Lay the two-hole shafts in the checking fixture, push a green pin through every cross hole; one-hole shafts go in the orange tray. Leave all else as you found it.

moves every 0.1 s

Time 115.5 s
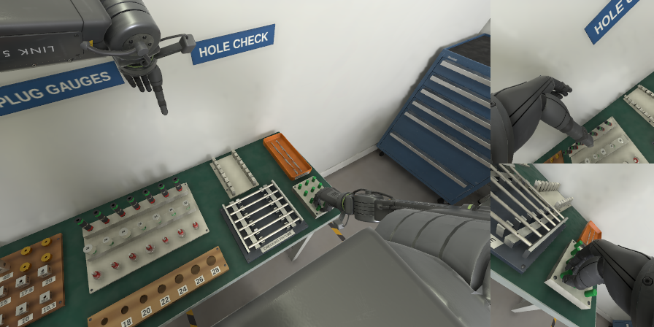C552 R564671339497600506450493587007t512528605i517548605m503547605r492534555l482533550e613576277 L452569351500600500548500412081t513510603i518411604m503410605r489410602l476412586e417514270 E471552

Rt501507497i500494498
Rt502508497
hold
hold
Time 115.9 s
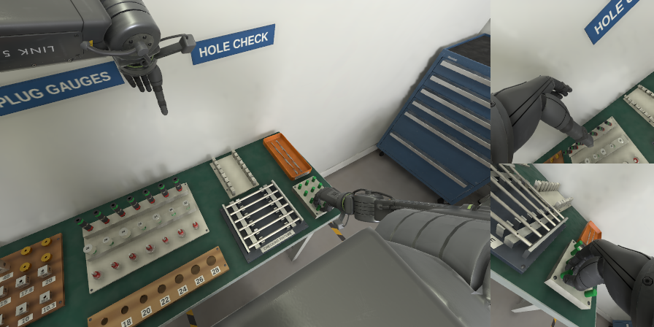C552 R564671339497600506450493587006t512529604i518548605m503547606r492534555l482533550e613576277 L452569351500600500548500412081t513510603i518411604m503410605r489410602l476412586e417514270 E471552

R500496499
R500493499
R500486499
R500479499
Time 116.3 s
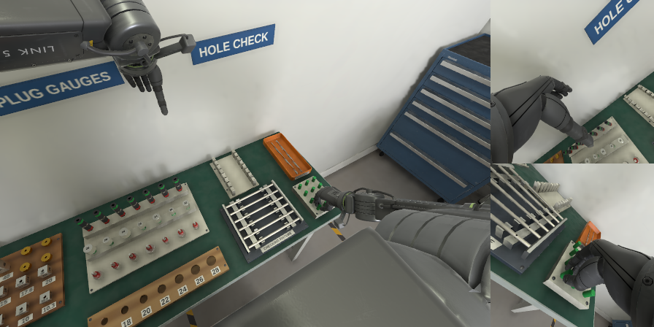C552 R564669339497600506450493587006t512529604i518548605m503547606r492534555l482533550e614575277 L452569351500600500548500412081t513510603i518411604m503410605r489410602l476412586e417514270 E471552

R496470500
R491465503
R479466509e501484512
R466472515e496495520
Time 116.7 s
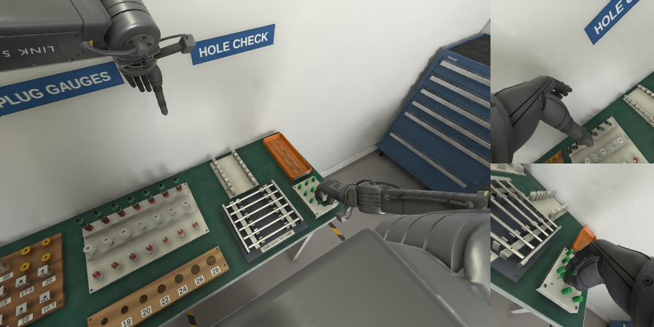C552 R561659340497600506450493587006t512529604i518548605m503547606r492534555l482533550e615567279 L452569351500600500548500412081t513510603i518411604m503410605r489410602l476412586e417514270 E471552

R454482522e488508532
R448490526e483516538
R445495529
R444497530
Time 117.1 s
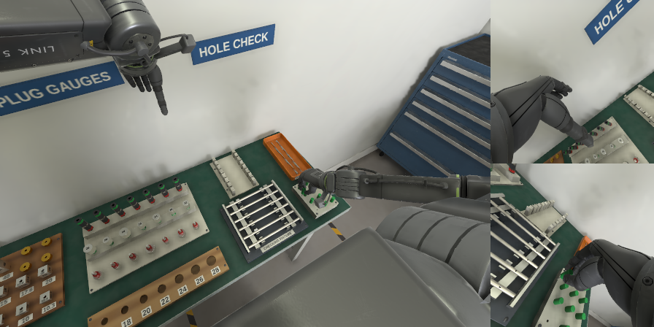C552 R546655348497600506451493587006t512529604i518548605m503547606r492534555l482533550e611572289 L452569351500600500548500412081t513510603i518411604m503410605r489410602l476412586e417514270 E471552

R443500529
R443502527
R448506524
R456510520
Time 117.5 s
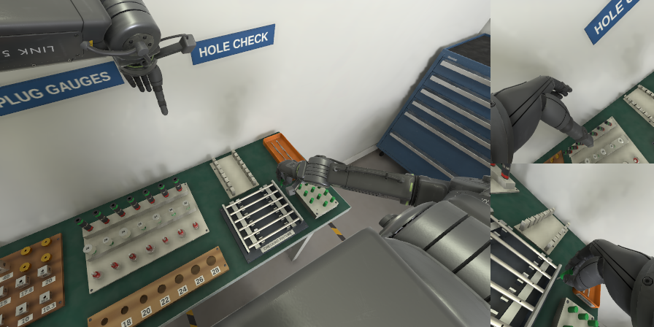C552 R529656357497600506451494587006t512529604i518548605m503547606r492534555l482533550e601587295 L452569351500600500548500412081t513510603i518411604m503410605r489410602l476412586e417514270 E471552

R468510514
R480508508
R490504504
R496502500
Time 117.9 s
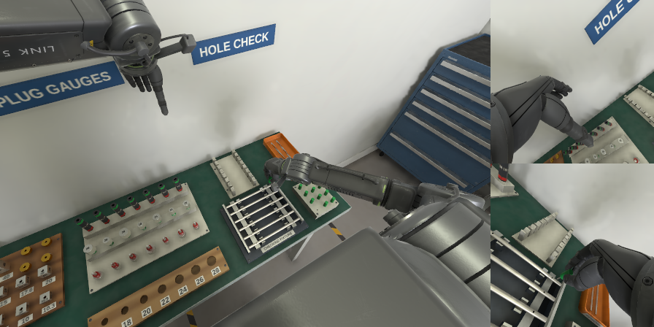C552 R521660361497600505450494587006t512529604i518548605m503547606r492534555l482533550e594595297 L452569351500600500548500412081t513510603i518411604m503410605r489410602l476412586e418514269 E471552

hold
hold
hold
R498501498501500500500
R497503497503500500500
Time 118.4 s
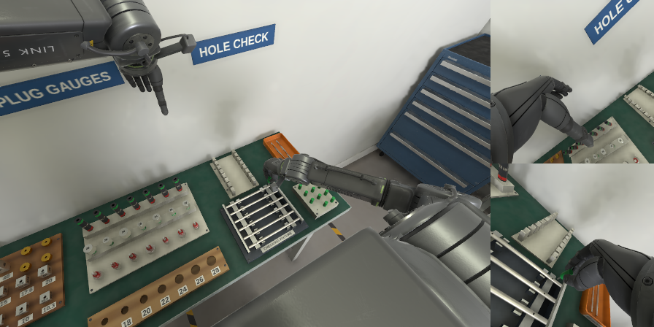C552 R521660361497600506450493587006t512529604i518548605m503547606r492534555l482533550e593596297 L452569351500600500548500412081t513510603i518411604m503410605r489410602l476412586e418514270 E471552

R496505495505500500500
R496507494506500500500
R497506495506500500500
R498505496505501500500
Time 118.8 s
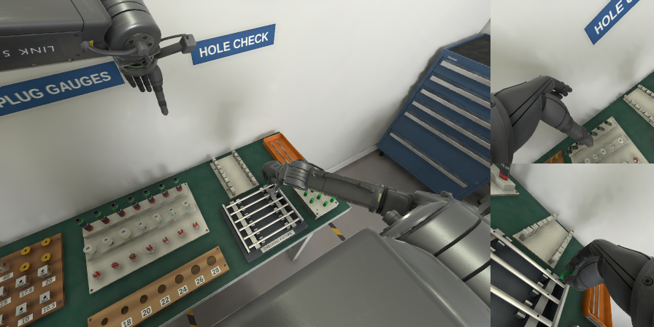C552 R520662360497599511450489586006t512529604i518548605m503547606r492534555l482533550e592599294 L452569351500600500548500412081t513510603i518411604m503410605r489410602l476412586e418514270 E471552

hold
hold
R499500498501500500500
hold
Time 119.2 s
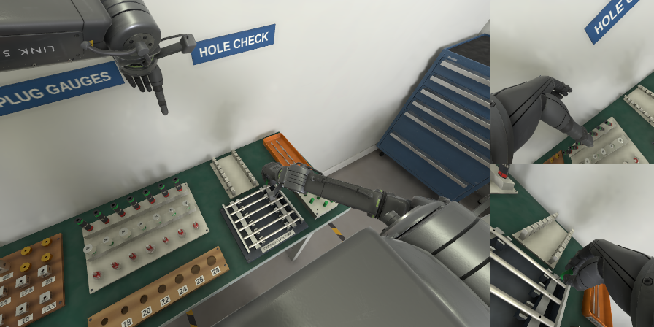C552 R519663360497599514451486586006t512529604i518548605m503547606r492534555l482533550e592601293 L452569351500600500548500412081t513510603i518411604m503410605r489410602l476412586e418514270 E471552

hold
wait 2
R500501499
R500503499
R500504499
